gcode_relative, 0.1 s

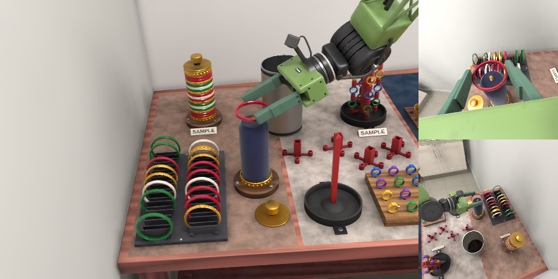R 926 -42 1046, 55 76 -34, 81 -59 0, 68. Base. Camera 464 584 1515, 56 -60 -57, -77 -63 -10

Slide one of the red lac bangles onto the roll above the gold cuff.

G91 G1 X0.7 Y-0.6 Z-10.2 A0.0 B0.0 C0.0 S64.6
